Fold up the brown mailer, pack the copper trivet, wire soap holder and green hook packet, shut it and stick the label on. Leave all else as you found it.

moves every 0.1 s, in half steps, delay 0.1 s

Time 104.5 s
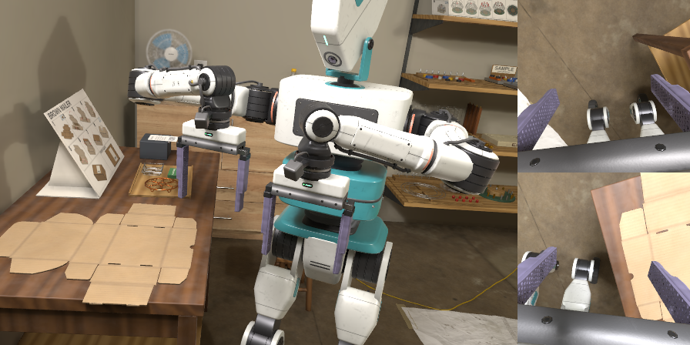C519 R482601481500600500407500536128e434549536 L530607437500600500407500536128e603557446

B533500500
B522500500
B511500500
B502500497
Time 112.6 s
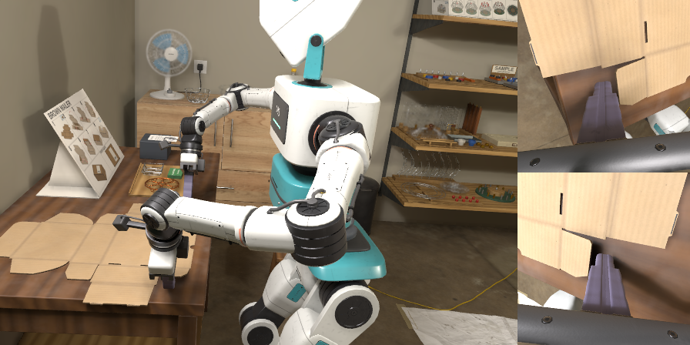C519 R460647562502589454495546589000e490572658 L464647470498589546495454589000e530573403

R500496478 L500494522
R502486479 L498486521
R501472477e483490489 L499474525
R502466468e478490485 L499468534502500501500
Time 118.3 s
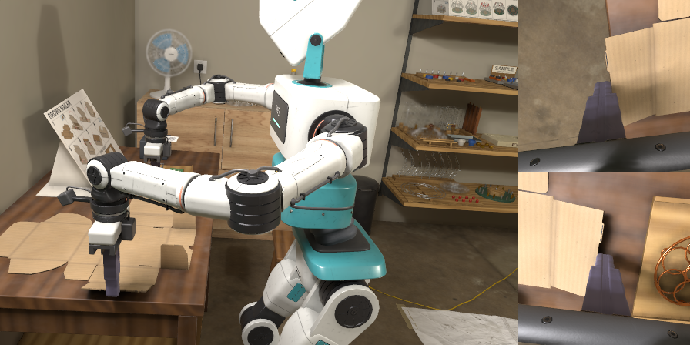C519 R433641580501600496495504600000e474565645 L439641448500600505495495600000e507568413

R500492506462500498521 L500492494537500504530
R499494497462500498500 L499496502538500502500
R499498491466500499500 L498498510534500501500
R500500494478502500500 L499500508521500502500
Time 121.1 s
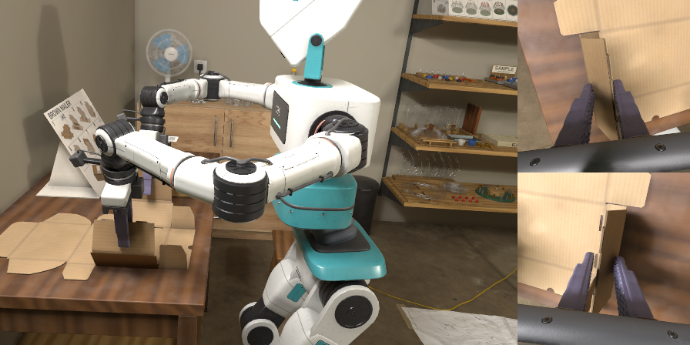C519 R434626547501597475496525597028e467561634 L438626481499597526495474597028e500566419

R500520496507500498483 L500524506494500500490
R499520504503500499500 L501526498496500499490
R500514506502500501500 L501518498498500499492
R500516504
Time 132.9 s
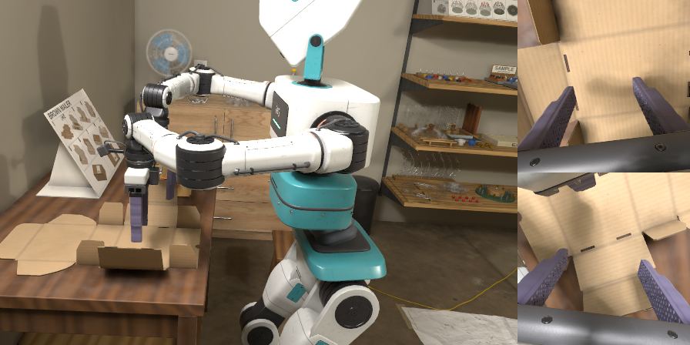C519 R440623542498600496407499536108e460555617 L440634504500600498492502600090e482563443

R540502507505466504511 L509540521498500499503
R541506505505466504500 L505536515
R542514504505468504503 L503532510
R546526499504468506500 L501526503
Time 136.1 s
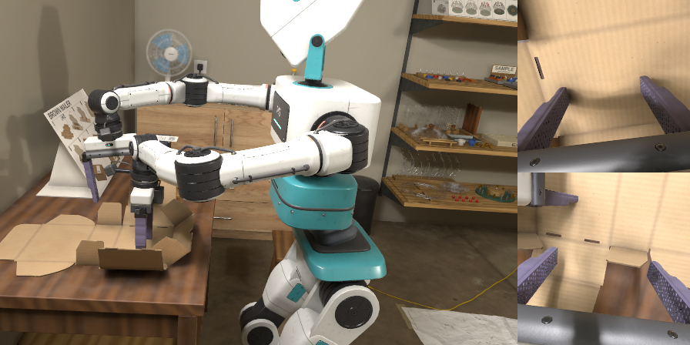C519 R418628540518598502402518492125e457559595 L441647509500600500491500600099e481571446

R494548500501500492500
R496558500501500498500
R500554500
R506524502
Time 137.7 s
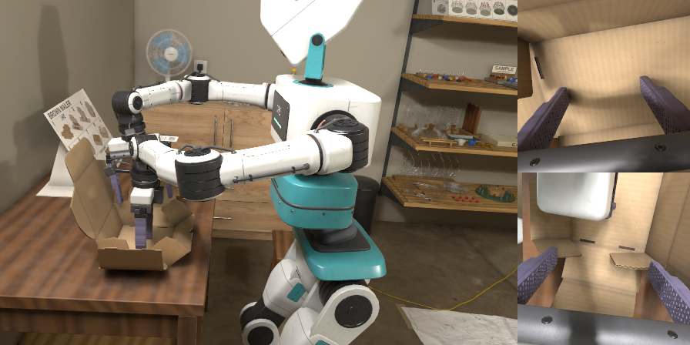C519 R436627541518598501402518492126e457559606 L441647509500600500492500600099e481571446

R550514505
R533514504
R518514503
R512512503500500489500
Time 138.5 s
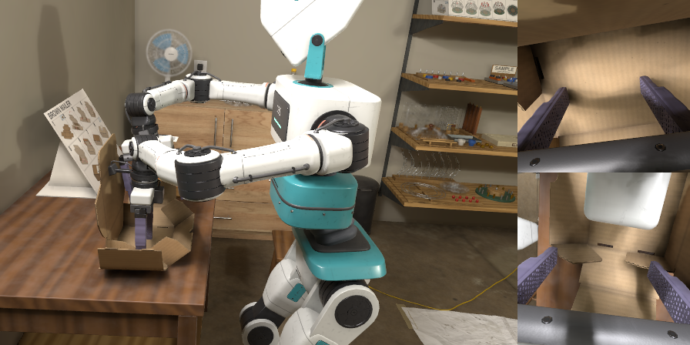C519 R443628541518598501402518492126e458559610 L441647509500600500492500600099e481571446

R510520502501498513500
R506518500500498511500
R491514501499500508500
R470510499499500508500
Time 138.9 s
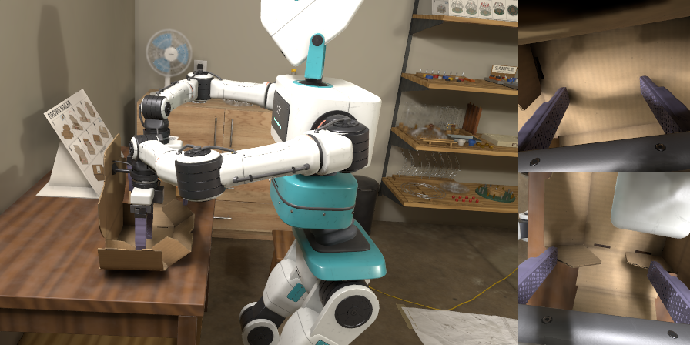C519 R444630541505600500401505490127e459559614 L441647509499600500492500600099e481571446

R460516497499500508500
R462522498500502506472
R475530499500502504500
R489536500501500503460
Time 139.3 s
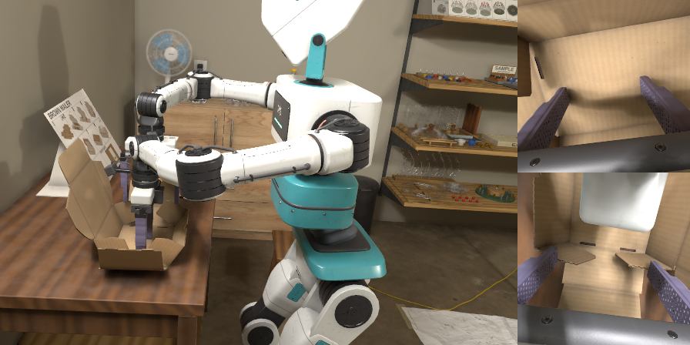C519 R438628540501600500400501491125e459558612 L441647509499600500492500600099e481571446

R496540500500500500460
R498544499500500500460
R500540500501502503469
hold
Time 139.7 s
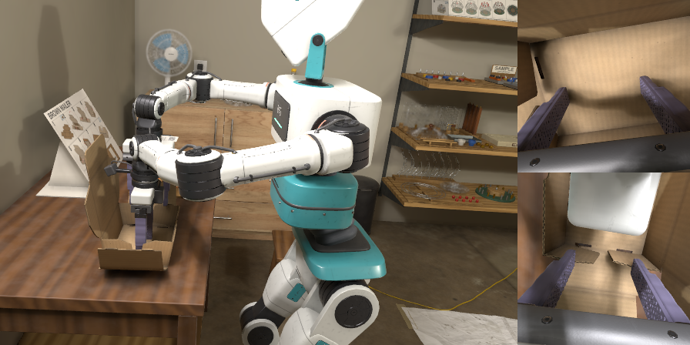C519 R437630540500600500400500490068e458559612 L441647509499600500492500600099e481571446

R501528503500500500500
hold
R503528503
hold
R503528503501500498497 L504524495494500498462
L502492494
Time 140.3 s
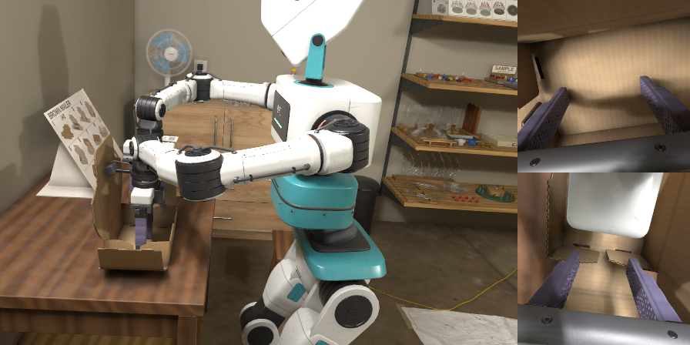C519 R437630540499600500400499490065e458559612 L441647509499600500492500600099e481571446

R503528503501500498492 L502454494494500498460
L495416491502500501460
L491404484511498500460
L496414462516498504467
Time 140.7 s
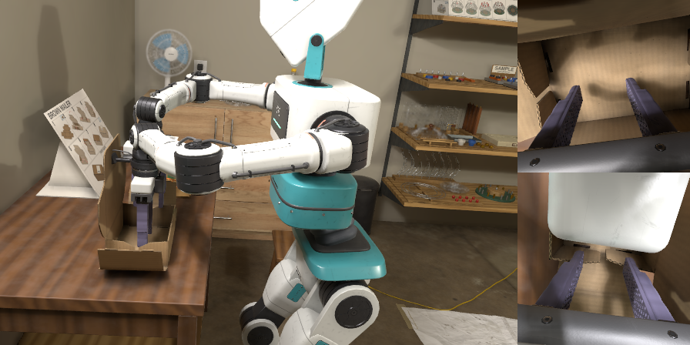C519 R437631540499600500400499490056e458559612 L441637508500600499492501600054e481566444

L504432441519498507483
L509452422519498512500
L511468412520498514500
L515478409523498513500
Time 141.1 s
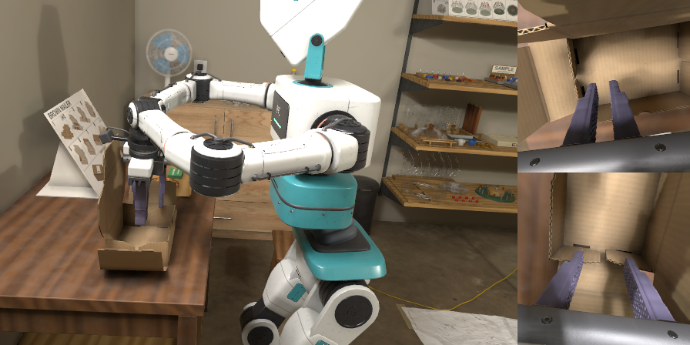C519 R437631540499600500400499490056e458559612 L442621496493599513490487599017e492561427

L513484408525496512508
L512492406527496513500
L512500406530496512516
L512504406530496512500
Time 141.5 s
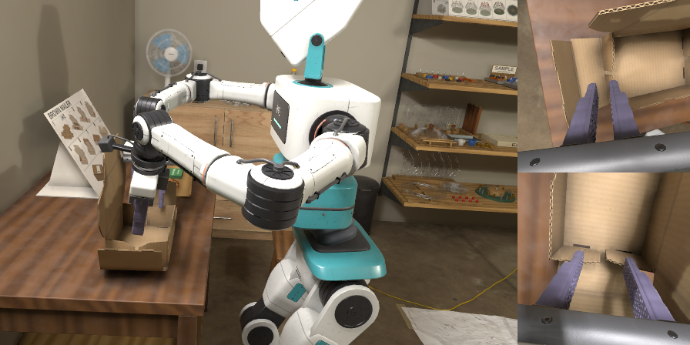C519 R437631540499600500400499490056e458559612 L446617475481593531491467594017e516564407

L512508410530496512527
L508528430530496510500
L503548454527498507515
L501550477518498503500
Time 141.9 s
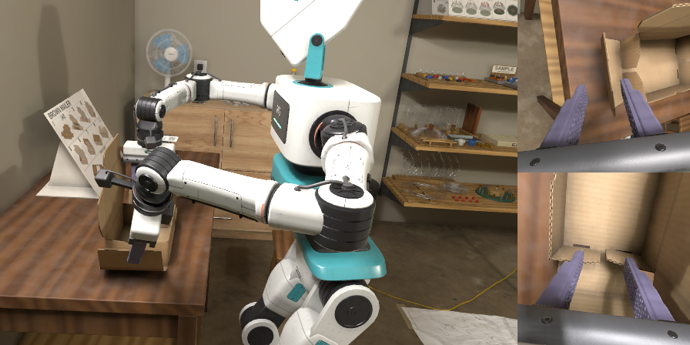C519 R437631540499600500400499490056e458559612 L449620457472581551492445583047e539565400

L499542491511498500500
L498538499508500501500
L497538501508500501500
L497534512509500499500e497522503
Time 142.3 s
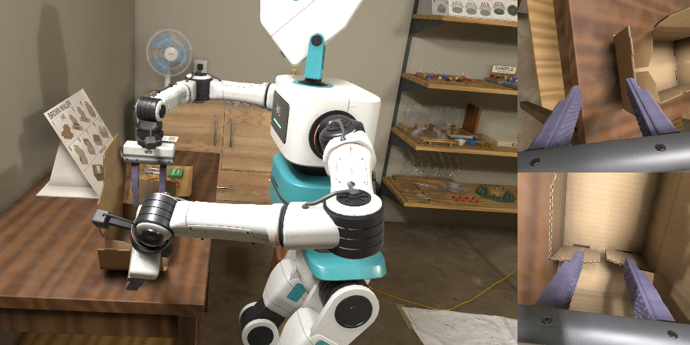C519 R437631540499600500400499490056e458559612 L449629453470574560493435576062e542567400

L495522541509500499500e494526504
L494514564508500501500
L493510572508500501500
L492510570506500500503
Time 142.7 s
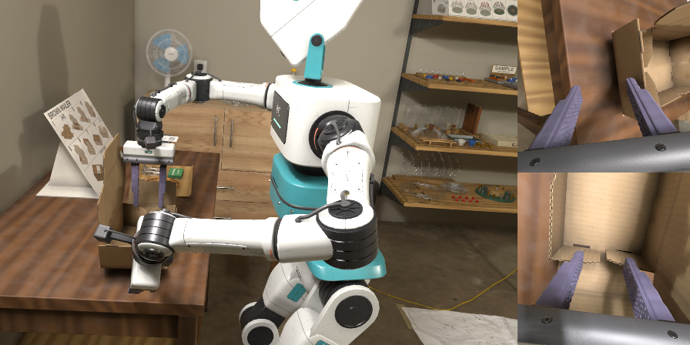C519 R437631540499600500400499490056e458559612 L448634461469570565493430571062e540572401

L492510564506500500500
L494508553504500500500
L496500543
L496490537498500499494
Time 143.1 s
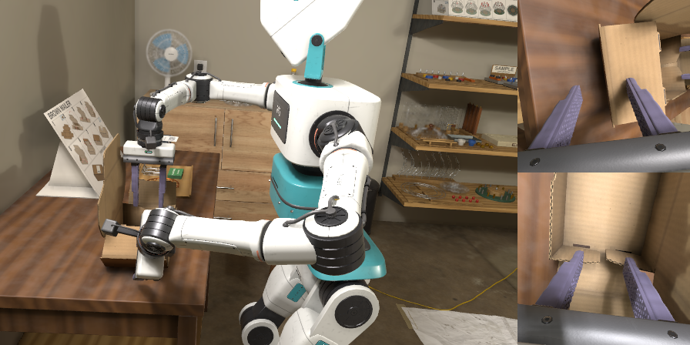C519 R437631540499600500400499490056e458559612 L447635475469566568493427568065e536576402

L497482535
L496478537493502497492
L496484543482502497500
L495494545473502498500
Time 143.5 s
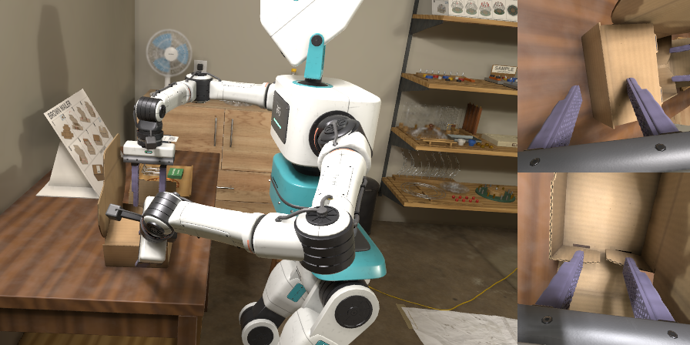C519 R437631540499600500400499490056e458559612 L446631483469568567493429570057e532576403

L495502539467500497500
L494508530465500497496e434490525
L496516522465500497500e432488531
L496524511465500497496
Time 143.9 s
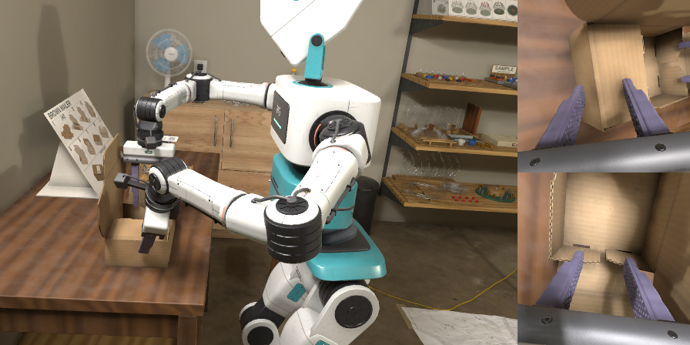C519 R437631540499600500400499490056e458559612 L446631492471582549492447585053e520574407

L498530506465500497500
L498532499463500496494
L499534497463500496500
L499538497465500495490
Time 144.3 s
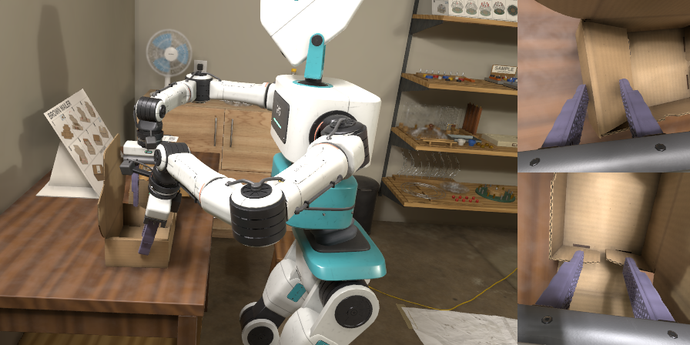C519 R437631540499600500400499490056e458559612 L445635493473593524491473596043e506573415

L500542496465500495493
L499540497471500497492
L500526494484500498500
L500514489496500499477
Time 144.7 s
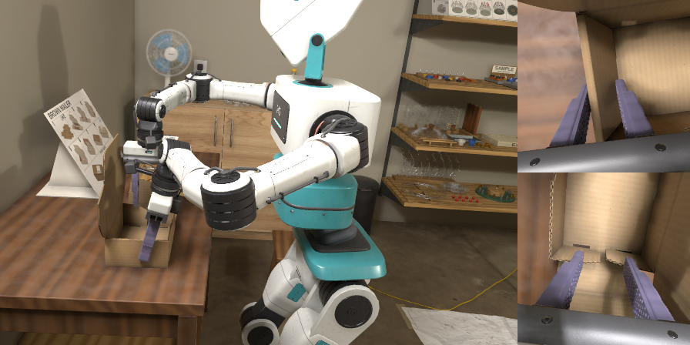C519 R437631540499600500400499490056e458559612 L445642492475597499490499600035e495573425

L500506485
L500504485503500499500
hold
hold
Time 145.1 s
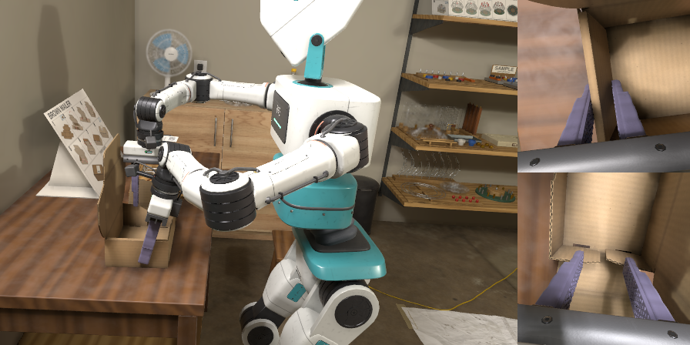C519 R437631540499600499400499490056e458559612 L446643490475597499490499600020e496573424

hold
L500506494496500499492
L500506494496500499492
L499506497496500499493
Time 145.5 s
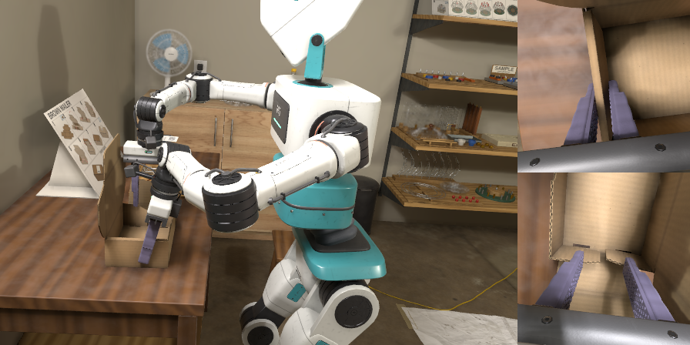C519 R437631540499600500400499490056e458559612 L446643489475597499490499600013e497573423

L499506497496500499494
hold
hold
L499512502
L499520502
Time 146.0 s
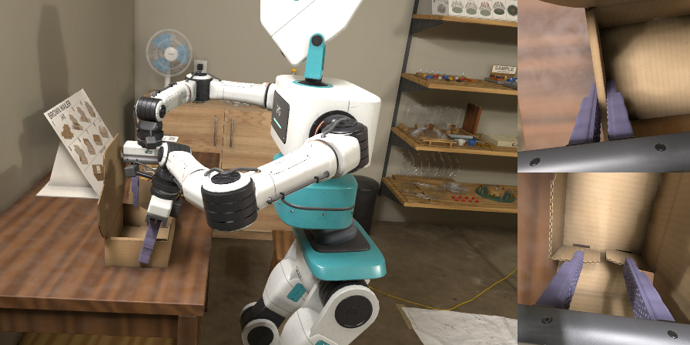C519 R437631540499600500400499490056e458559612 L446643489476597497490500600009e496573424

L499528502
R503520503501502496516 L500534500
R503508503
R505490504499502497503 L500532500
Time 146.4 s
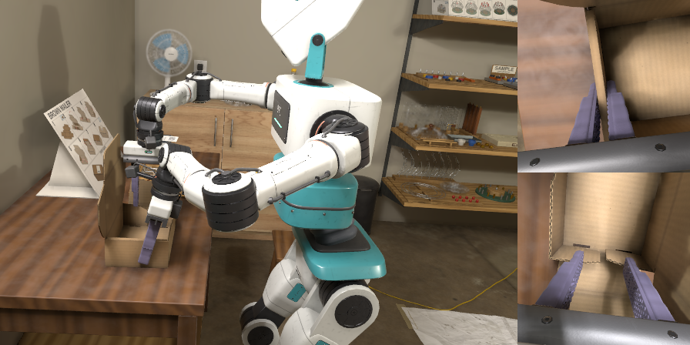C519 R437631540499600500400499491056e458559612 L446644489475597497491501600010e496573424

R513468505495514496500e505480519 L502530501501500496500
R516452509490528494482
R513458510488532493500
R506474511486532492482
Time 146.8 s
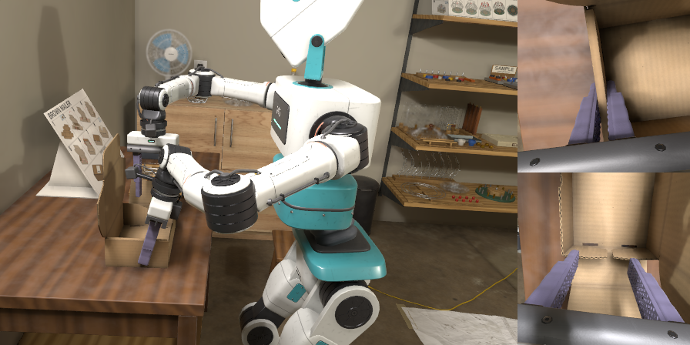C519 R440623542502600494400502504057e460556616 L446644489475597497491500600009e496574424

R503484510487532490500
R500490511488532491496
R498490510488534493500
R498492510486532492497
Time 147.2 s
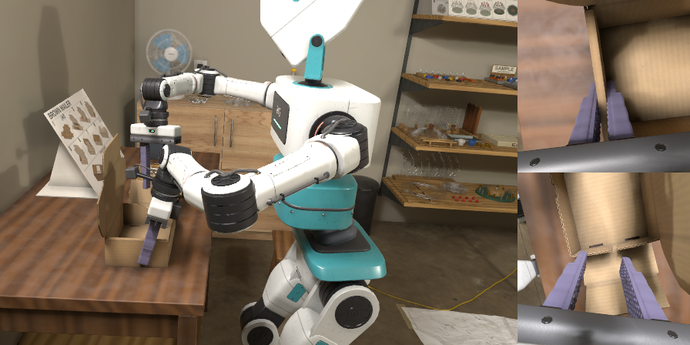C519 R441620544505599484405509528046e462557624 L446644489475597497491500600009e496574424

R498492510486532492500
R496492509488532493497
R496494509488532491500e520500536
R498494510488532491496
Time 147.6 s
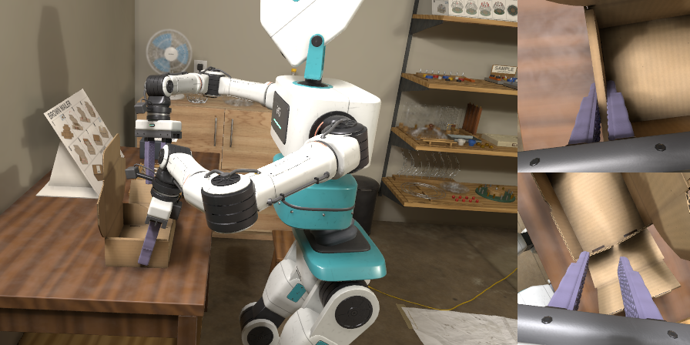C519 R441617546504596472415518550040e466558633 L446644489475597497491500600009e496574424

R496494511488532493500
R497494512486532492500
R496496516486532492500
R495496517488532493500
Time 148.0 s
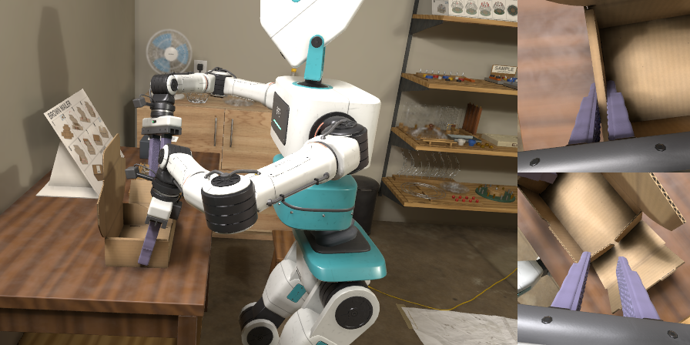C519 R441615549502592462432529567036e471559641 L445644489475597497491500600009e496574424

R495496528488532493500
R493498538488532493500
R493502545486532492500
R493504545486532492500
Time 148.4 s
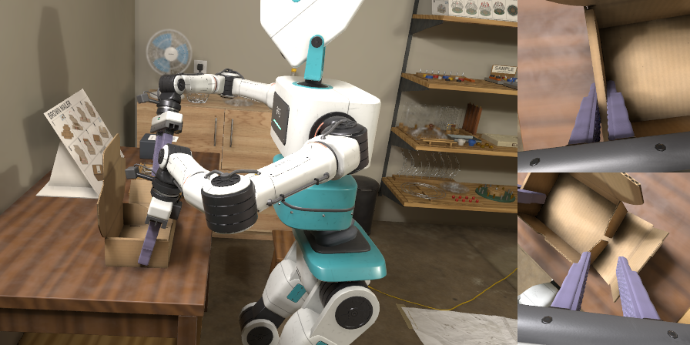C519 R440614556495588453452539578036e479561651 L445644489475597497491500600009e496574424

R490504546488532493500
R490504546488532491500e552494538
R494506543488532491500e553496534
R492508542488532493505
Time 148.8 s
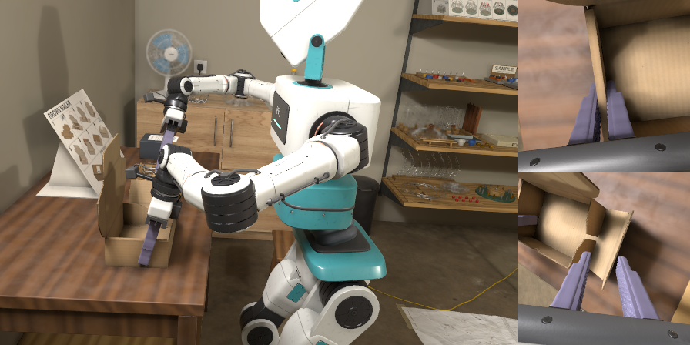C519 R438615567488584447475549583036e491562660 L445644489475597497491500600009e496574424

R493522540487526495500
R492538538485518494515
R494558530485510494500
R494574526486504499526
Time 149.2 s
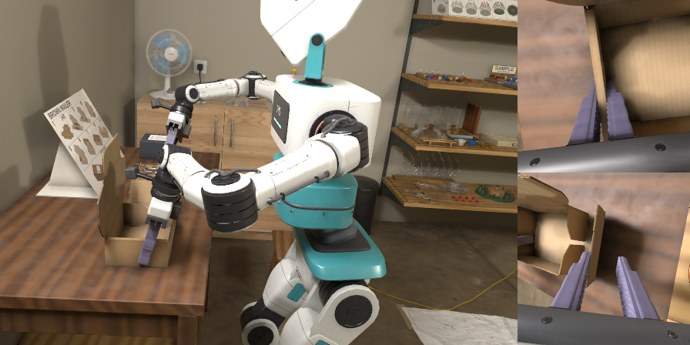C519 R437621575482578441492559580044e503563667 L445644489475597497491500600009e496574424

R496580522487500499500
R496576516487500499500
R500548483490500498500
R504518446492500499500
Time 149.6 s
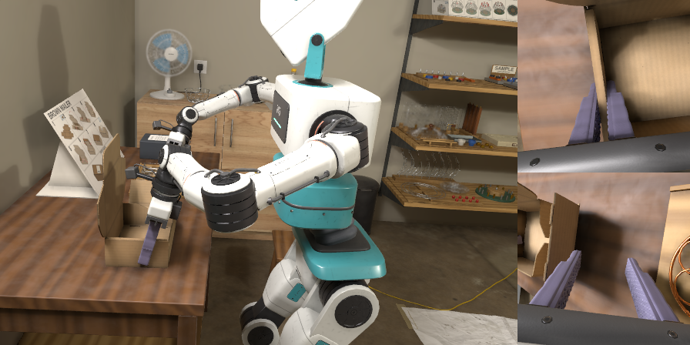C519 R437637579482572433493567574062e506566668 L445644489475597497491501600009e496573424

R503504428492500499500
R505506427494500500500e462510481
R505506429494500500500
R503504432494500500500
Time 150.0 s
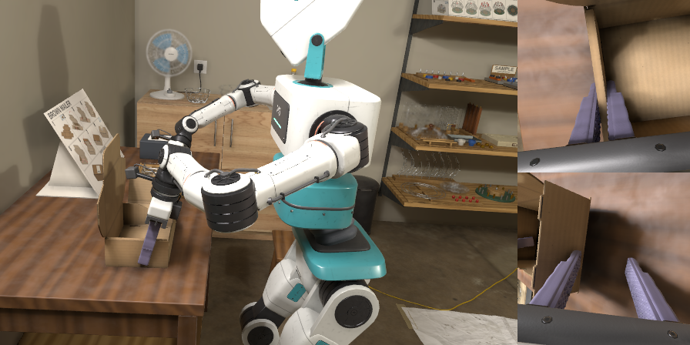C519 R439638564482568429493571570062e500569665 L445644489475597497491501600009e496574424

R504508441496500499500
R502514456
R502522473
L502526501
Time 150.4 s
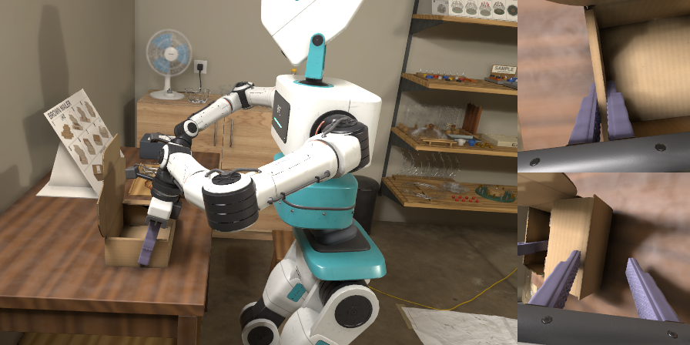C519 R439636553482564425493575566064e494571661 L445644489475597497491501600009e496574424

hold
hold
R500510494
R501494486510500497494
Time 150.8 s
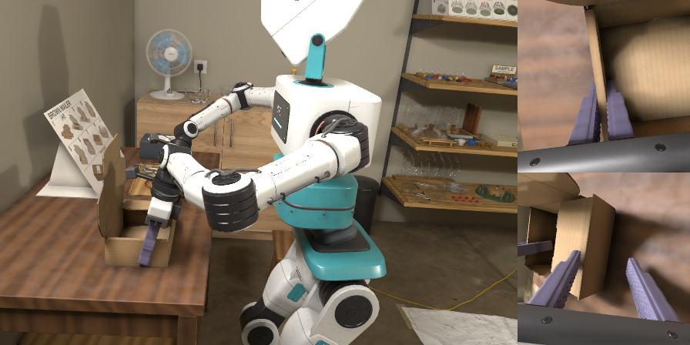C519 R439636552482563425493575565064e493572661 L445644489475597497491501600009e496574424

R502480473
R503472465509500499494
R502476458519500501500
R501490455529500503500e437474453
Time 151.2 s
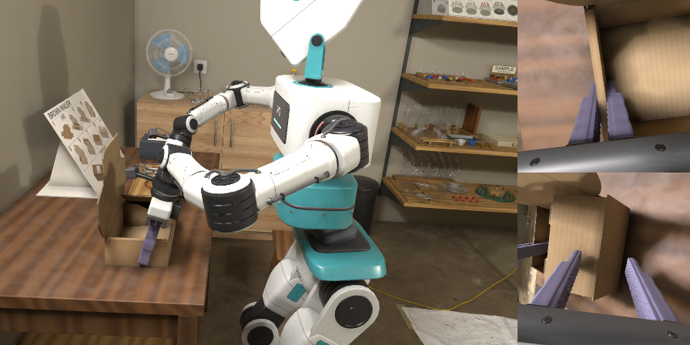C519 R441631546483568429493571570058e489570658 L445644489475597497491501600009e496574424

R499500459532500502500
R500508468534500501497
R498516478536500501500
R497522486535500503495
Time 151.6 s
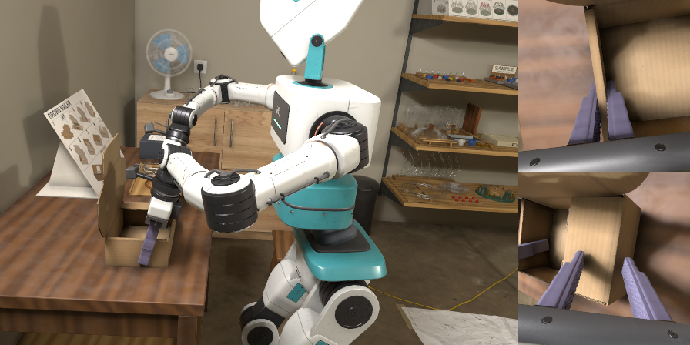C519 R441631537481583448492551585053e475565646 L445644489475597497491501600009e496574424

R498528495535500503500
R498534495535500503493
R498536499535500503500
R499540497533500503493
